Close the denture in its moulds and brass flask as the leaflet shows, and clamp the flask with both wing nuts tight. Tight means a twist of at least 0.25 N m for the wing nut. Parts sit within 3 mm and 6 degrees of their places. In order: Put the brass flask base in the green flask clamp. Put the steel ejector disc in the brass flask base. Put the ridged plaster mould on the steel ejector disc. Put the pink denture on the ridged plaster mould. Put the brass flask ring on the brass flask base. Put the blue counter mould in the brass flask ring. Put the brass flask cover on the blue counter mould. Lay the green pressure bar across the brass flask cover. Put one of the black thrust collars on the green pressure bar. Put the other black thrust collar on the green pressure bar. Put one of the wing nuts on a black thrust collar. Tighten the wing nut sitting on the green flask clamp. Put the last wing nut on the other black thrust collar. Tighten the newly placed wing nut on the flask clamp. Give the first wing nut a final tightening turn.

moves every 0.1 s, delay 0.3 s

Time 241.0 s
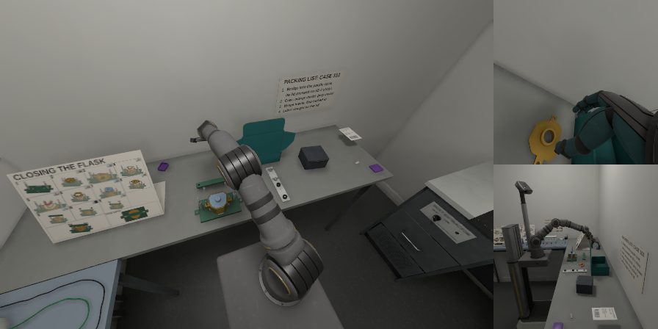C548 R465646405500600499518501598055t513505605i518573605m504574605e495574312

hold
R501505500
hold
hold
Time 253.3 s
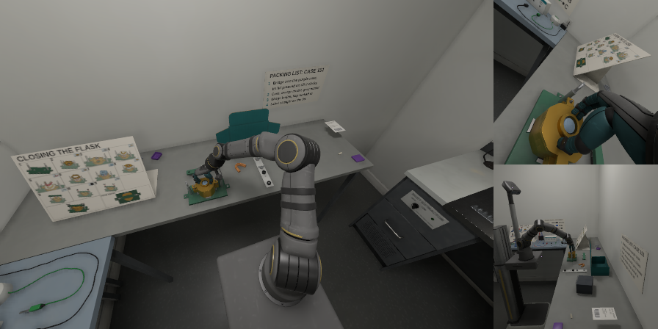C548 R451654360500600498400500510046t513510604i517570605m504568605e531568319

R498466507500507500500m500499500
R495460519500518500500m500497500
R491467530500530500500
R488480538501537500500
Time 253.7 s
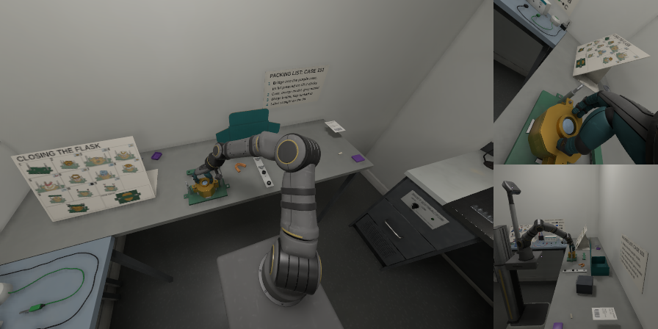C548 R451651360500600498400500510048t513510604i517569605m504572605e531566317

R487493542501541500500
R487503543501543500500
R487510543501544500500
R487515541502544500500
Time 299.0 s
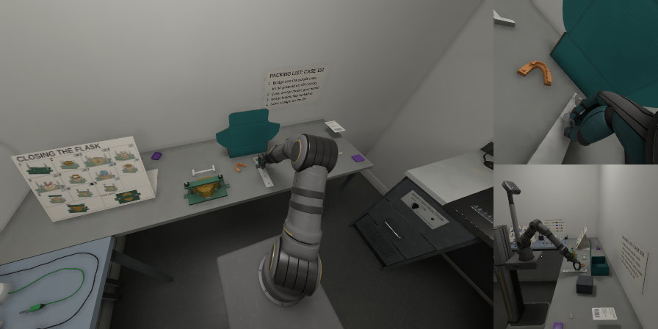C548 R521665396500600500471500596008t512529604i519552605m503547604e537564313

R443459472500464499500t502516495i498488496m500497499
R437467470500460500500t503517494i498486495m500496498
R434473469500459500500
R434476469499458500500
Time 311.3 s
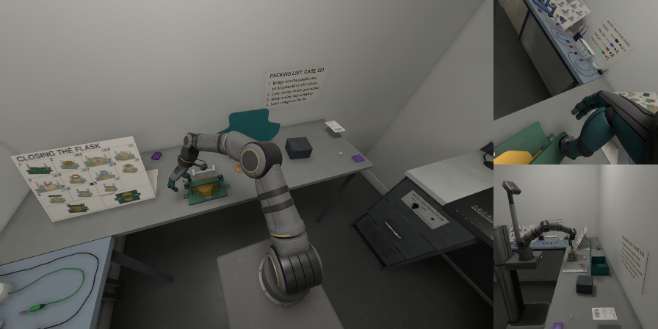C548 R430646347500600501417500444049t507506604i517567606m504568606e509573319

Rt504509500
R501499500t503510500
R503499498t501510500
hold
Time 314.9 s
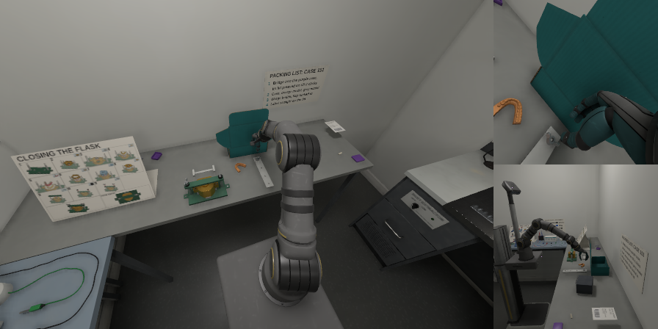C548 R515650411499600500471500596027t513520604i517559606m504559605e529568318

hold
hold
hold
R500509499
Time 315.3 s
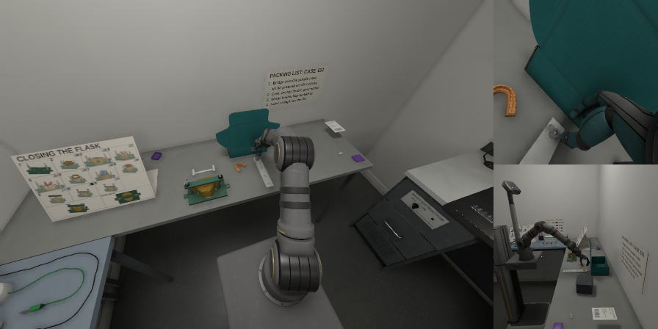C548 R516658412500600500474500597027t513520604i517559606m504559605e529571320

R501517498500499500500
R501525498
R501526498500498500500
R500524499
R501519500
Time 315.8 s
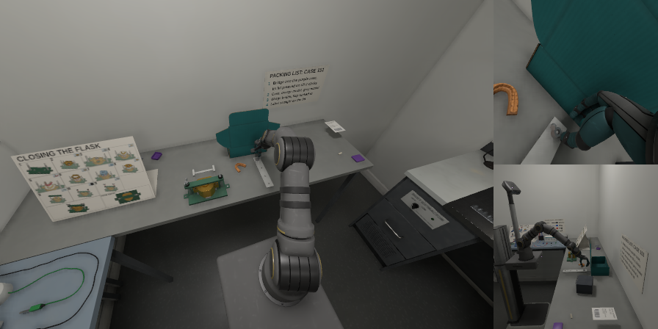C548 R516661412500600500473500596027t513520604i517559606m504559605e530572321

R500512500
R500506500
hold
hold
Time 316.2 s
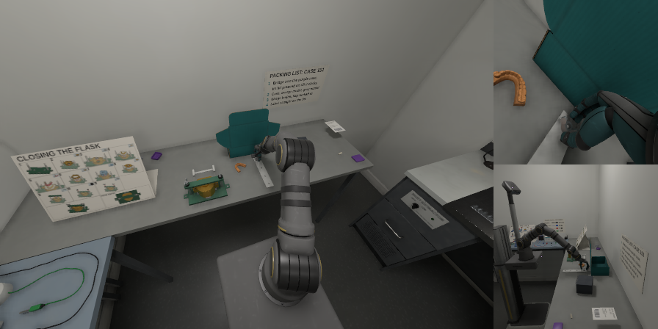C548 R516668411500600500472500596027t513520604i517559606m504559605e532576324

Rt500503500i500497500m500498500
Rt500505500i500495500m500496500
Ri500494500
Rt500504500i500494499m500496500
Rt500504500i500494499m499496500
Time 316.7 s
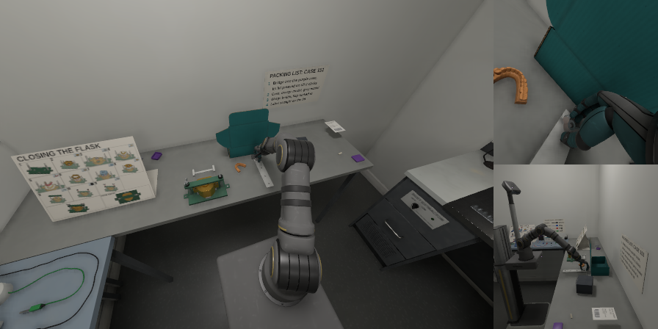C548 R516669411500600500472500596025t513521604i517558606m504558605e532576324

Ri500494500m499496500
Rt500502500i500499500m500496500
Rt500499500i500501500m500496500
Rm500496501
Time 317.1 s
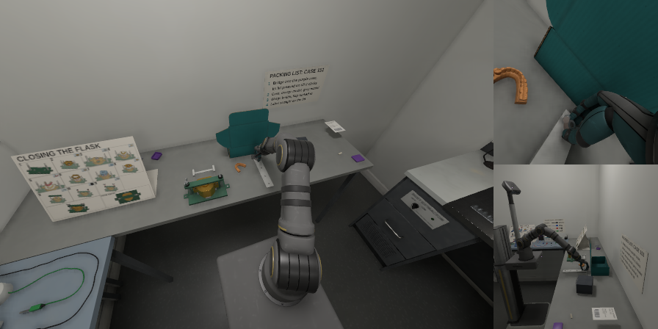C548 R516669411500600500472500596015t513525605i517552605m503553605e532576324

Rm500496500
Rt500507498i500495499m500499499
Rt501516495i500490497m500498498
Rt502521493i499487496m500496498
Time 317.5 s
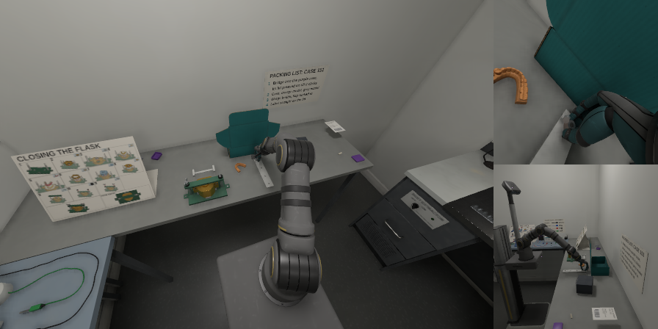C548 R516669411500600500472500596014t513525605i518552605m503550606e532576324

Rm501495498
Rt502517494m501494497
Ri500488495
R501499500
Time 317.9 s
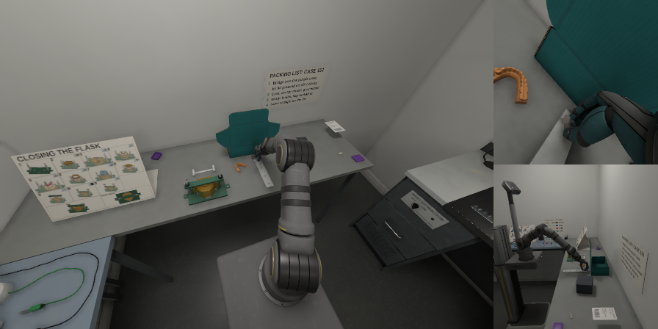C548 R516669411500600500472500596009t513528604i518551605m503550605e532576324

R500486499
R498470498500498500500
R492450493500490500500t502512496i499493497m500496498
R486439486500480500500
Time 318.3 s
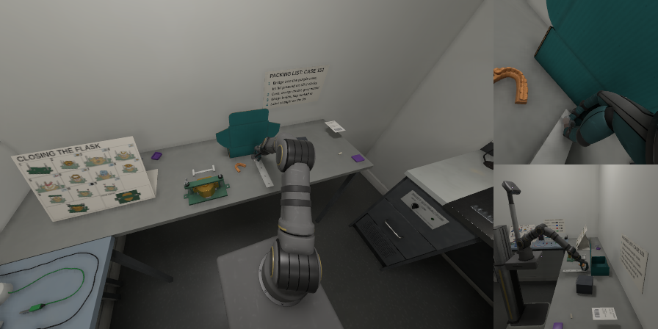C548 R516669411500600500472500596009t512528604i519550605m504549605e532576324

R479440478500469500500t502513496e514473477
R473449472500462500500t503515495i498490497m500495498
R469460470500458500500t503516494i498489496
R468469469499456500500t503517494m501494498
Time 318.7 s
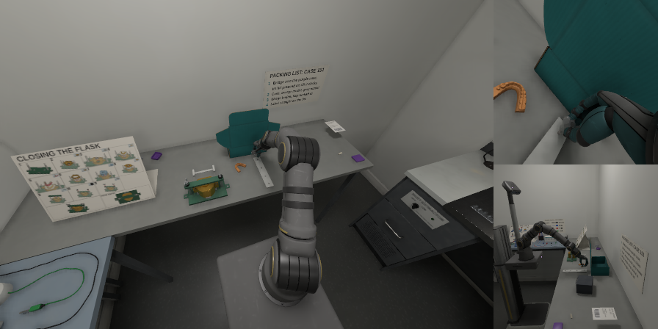C548 R514654409500600500460500592009t512528604i519550605m503550605e534567317

R468475468499455500500i499488496
R468478468499455501500m501494497
R467481467499455501500
R467483467499455501500
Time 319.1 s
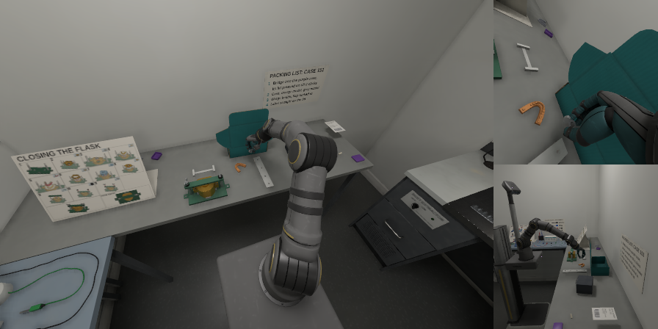C548 R504641399501600500424500566009t513528604i518551605m503549605e538564313

R466486466500455501500
R466489466500456501500
R465492465499456500500
R465495465499456500500
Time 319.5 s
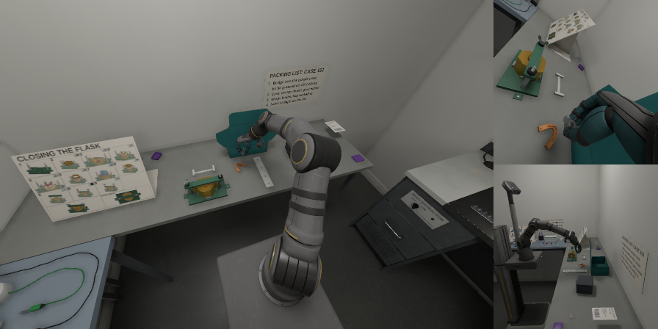C548 R494635389501600500402501522009t513528604i518551605m504549605e538565314

R465497465499456500500
R465500465499456500500
R466505466500457500500
R468511468500460500500
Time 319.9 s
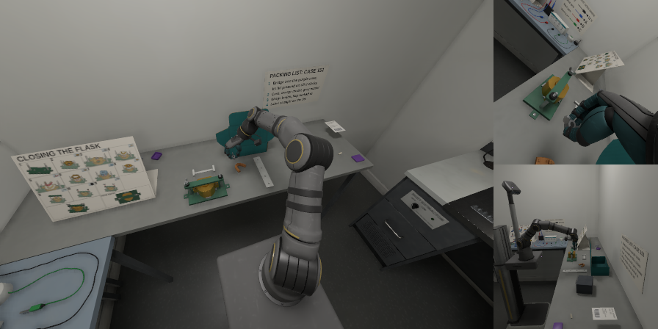C548 R482633378500600500404501473009t513528604i518551605m504549605e534568318

R477520476500470500500
R486527486499482500500
R494523494
hold
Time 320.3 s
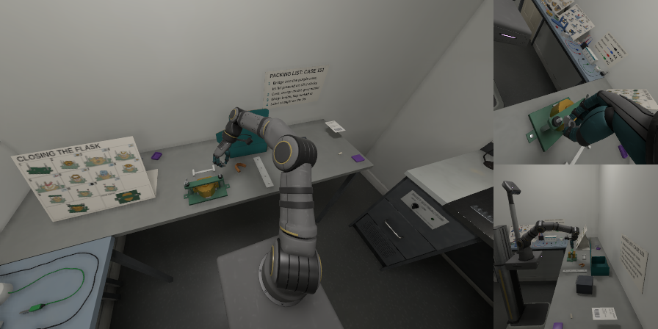C548 R472635367500600501426501433009t513528604i518551605m504549605e527573322

hold
hold
hold
hold
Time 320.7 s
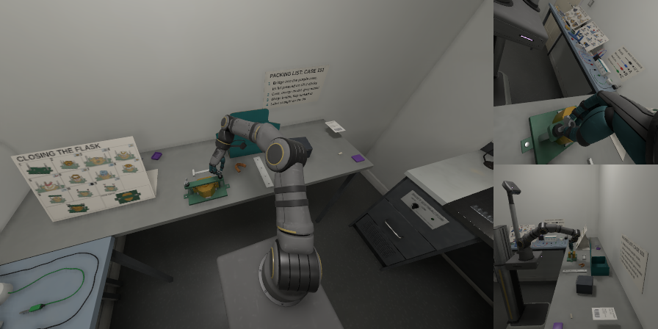C548 R469641365500600500434500425009t513528604i518551605m504549605e526575323

R501501500
R502502500499500500500
R502504500498500500500
R502505501
R501506501498500500500
R501506501
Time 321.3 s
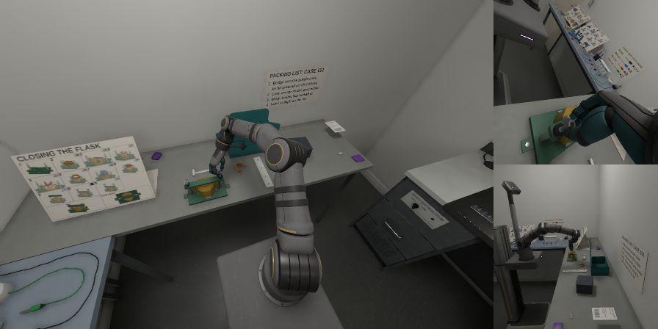C548 R469642365500600499434500425009t513528604i518551605m504549605e526576324

R501506500
R501506500
R501505500
R501504500
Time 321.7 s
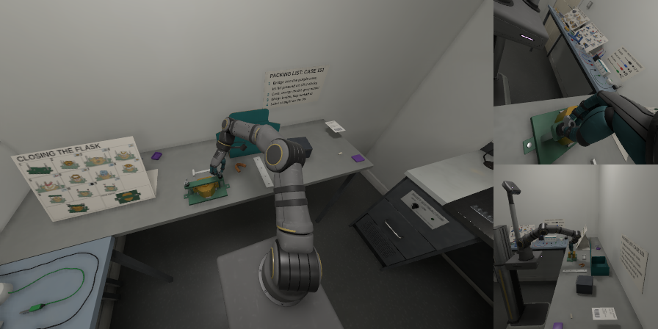C548 R469644365500600497434498425009t513528604i518551605m504549605e526578325

hold
R501501500
hold
hold
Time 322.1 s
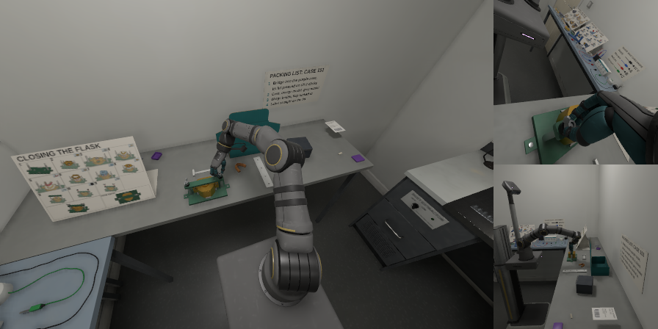C548 R469646365500600497434498425009t513528604i518550605m503550605e526578325

Rt501508498i500494498m500497499
Rt500501500i500500501m500499500
Rt500499500i500501500m500501500
Rt500499500i500502500m500502500
Rt500498500i500502499m500503500
Rt500497500i500503500m500503500
R500500500t500491500i500509500m500509500
Rt500487500i500513500m500514500
Rt500488500i500512500m500513500
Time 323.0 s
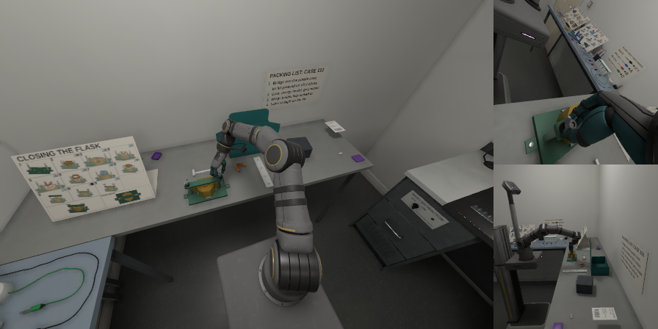C548 R470646365500600497434498425015t513525604i518554605m503553605e526578325

hold
hold
hold
hold
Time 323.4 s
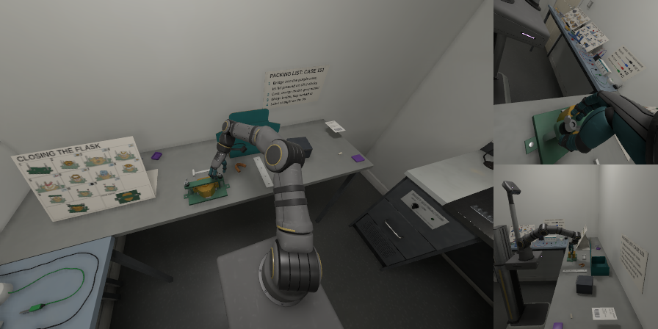C548 R469646365500600497434498425042t513513604i518567606m503567605e526578325

hold
R499499499
R497498496501500500500
R495496493502500500500
R493495492503500500500
R496496491
R501497489
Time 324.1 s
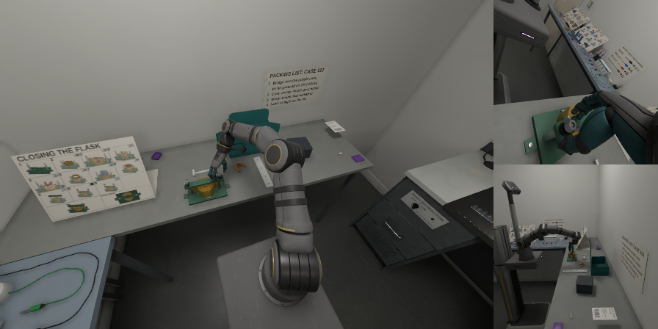C548 R469646364500600498434498425044t513511604i518568606m503568605e526577324

R504499486
R504499481
R497499479
R488499480
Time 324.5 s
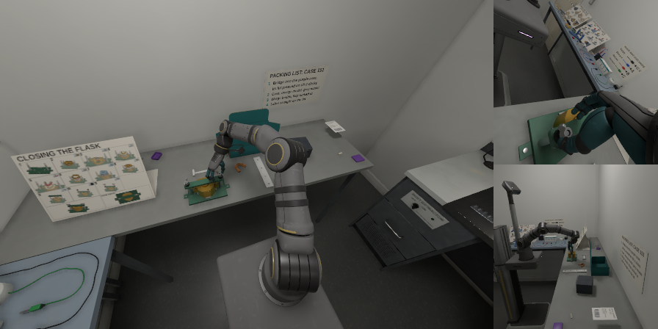C548 R468645361500600500434500425044t513511604i518568606m503568605e527573322

R480500487
R475500498t501505500
R476500511t500506500
R482500521t499507500
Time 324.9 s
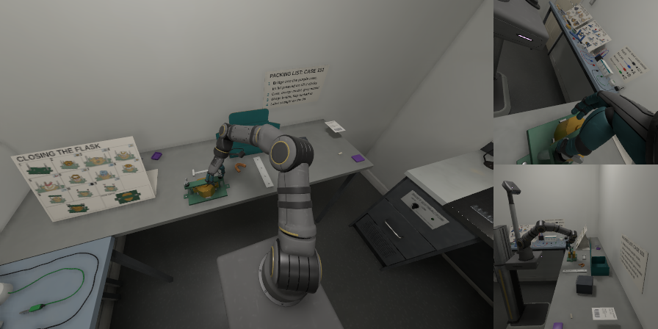C548 R466645355500600500434500425048t512507604i518568606m503568605e527570320

R494500526
R507501527t496503500
R518501521t495500500
R526501511t495497500
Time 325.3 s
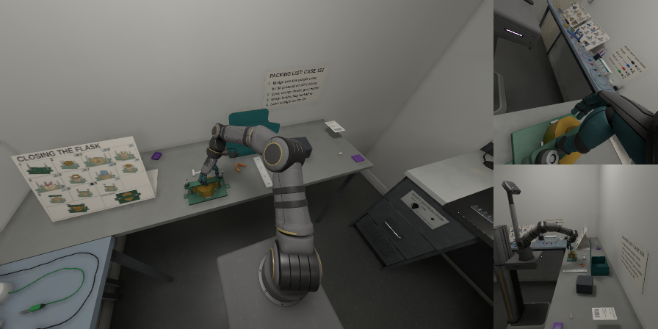C548 R460645358501600500434500425042t516513605i518568606m503568605e522575323

R528501499t496495500
R525501486t498493500
R516500478t501493500
R504500473500500500500t504494500
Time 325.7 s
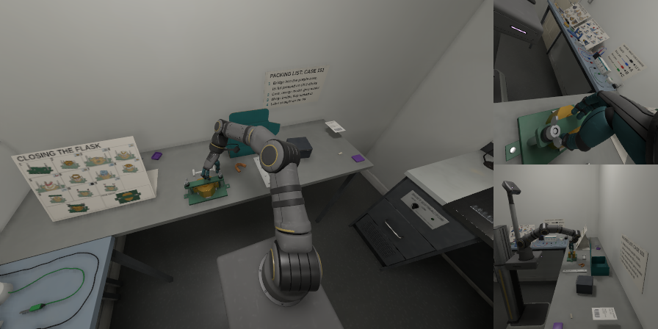C548 R464645364500600500434500425038t511517604i518568606m503568605e524576324

R491499475t506497500
R480500482t507501500
R474500493t506504501
R473500506t504507501
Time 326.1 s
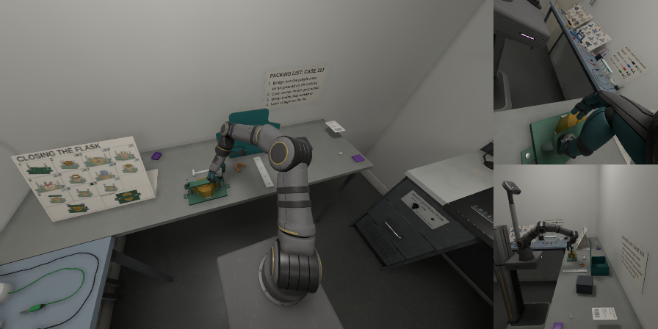C548 R469645357500600500434500425048t507507604i518568606m503568605e528571320

R479500517t502508500
R489500525t498508500
R502500527t495507500
R514501524
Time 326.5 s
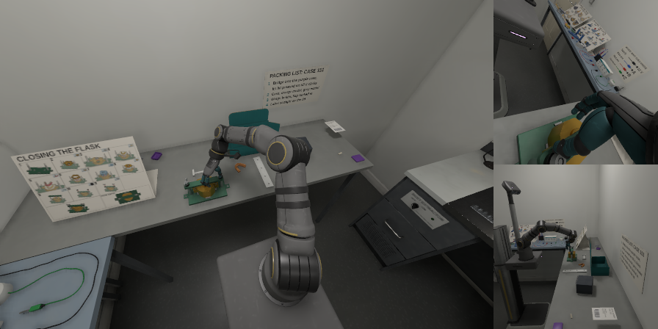C548 R461645356500600500434500425049t518506605i518568606m503568605e523573322

R523501516t492499500
R529501504t493496500
R527501491t496493500
R520501480t499492500
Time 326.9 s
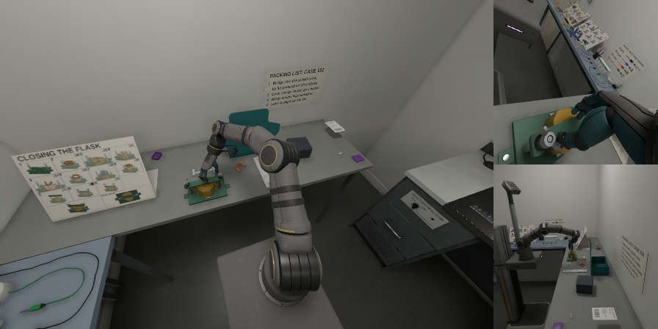C548 R462645363500600500434500425037t516518604i518568606m503568605e523577325

R508500474t502493500
R495500474t505495500
R484499479t507499501
R475500489t507503501
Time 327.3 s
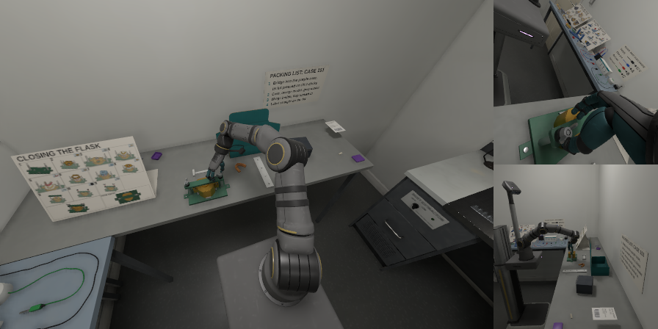C548 R469645360500600500434500425044t506511604i518568606m503568605e528572321

R473500501t505506501
R476500513t503509500
R485500522t498510500
R497500528t496508500
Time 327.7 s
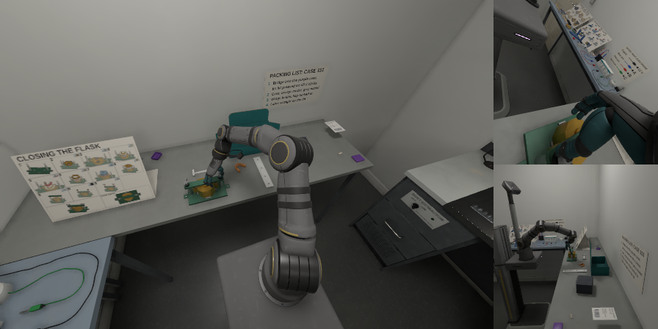C548 R464645355500600500434500425052t514503604i518568606m503568605e525571321

R509501526t494505500
R520501520t493501500
R527501508t493497500
R528501496t495494500
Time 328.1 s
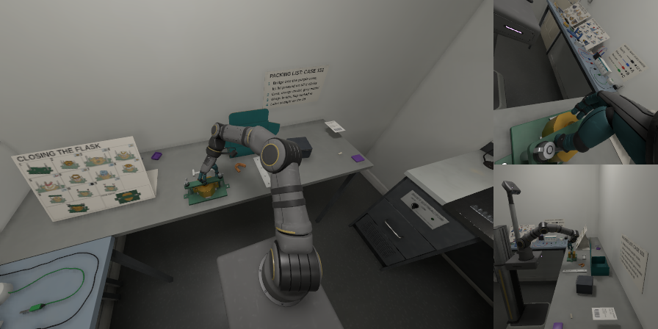C548 R460645361500600500433500425039t519516604i518568606m503568605e522577324

R523501484t498493500
R513500476t502493500
R500500474t504495501
R487499476t506498501
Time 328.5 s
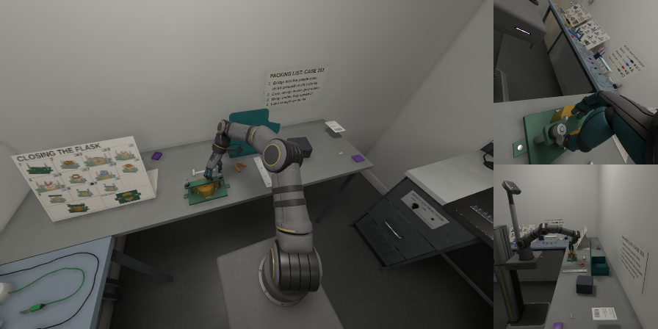C548 R467646363500600500434500425040t508515604i518568606m503568605e526575323

R478500485t507501501
R473500496t506505500
R475500509t504507500
R481500520t500509500
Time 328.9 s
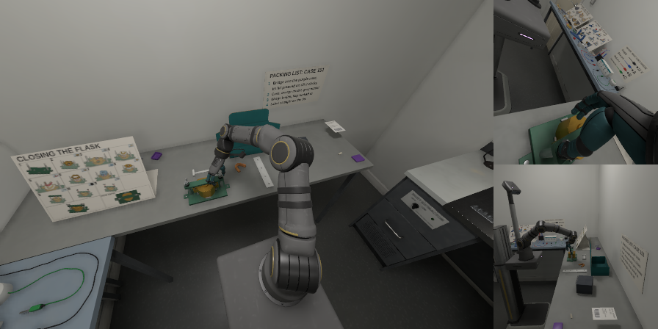C548 R467646355500600500434500425050t510505604i518568606m503568605e527570320

R492500526t497508500
R504500527t495506500
R516501522t493502500
R525501513t493498500
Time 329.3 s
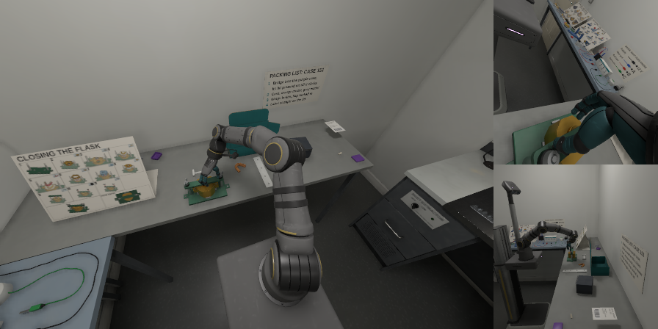C548 R460646358500600500434500425045t519510605i518568606m503568605e522575323

R528501501t494495500
R526501488t497493500
R517500478t500493500
R505500473t503494500
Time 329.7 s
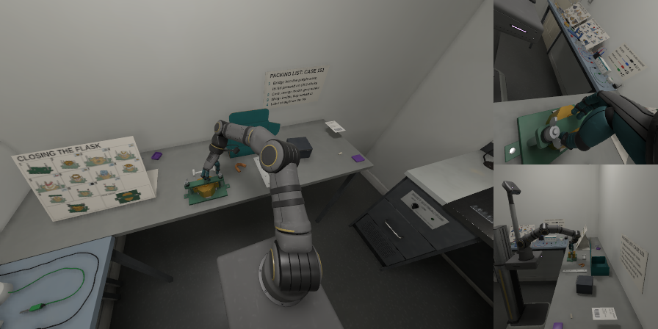C548 R464646364500600500434500425037t511518604i518568606m503568605e524577324

R495500476t505497500
R488500484t507500501
R488499492t508505501
R490499498t507508501
